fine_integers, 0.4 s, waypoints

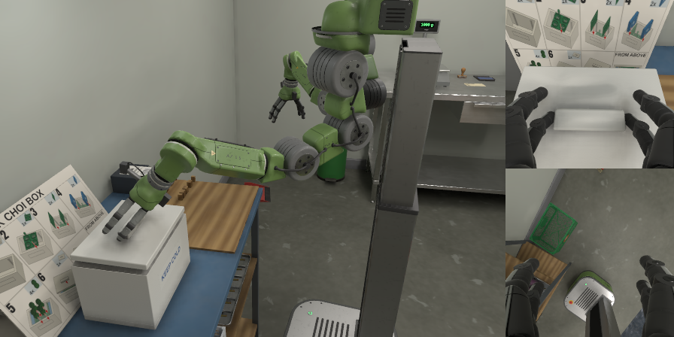R 361 -485 187, 10 -11 -99, -77 -64 -1, 126, tips 18 -74 147, 18 74 147, -18 74 147, -18 -74 147. L 531 509 222, 64 8 -76, 13 -99 0, 111, tips 18 64 146, 18 -63 147, -18 -54 147, -18 55 147. Base. Camera -26 1199 759, 28 -86 -44, -95 -31 -1
36128,-48470,18721,27873,-13117,2169,12610,1842,-7385,14667,1842,7367,14672,-1842,7367,14673,-1842,-7366,14673,53126,50882,22181,-29040,-1877,-10621,11134,1805,6418,14628,1842,-6316,14704,-1842,-5444,14709,-1842,5504,14671,0,0,0

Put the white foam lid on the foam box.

36106,-48536,18685,27881,-13123,2165,12610,1842,-7381,14668,1842,7362,14674,-1842,7362,14674,-1842,-7362,14674,53111,50768,21064,-29019,-1889,-10607,11167,1808,6425,14625,1842,-6348,14697,-1842,-5155,14738,-1842,5221,14701,15,11,0
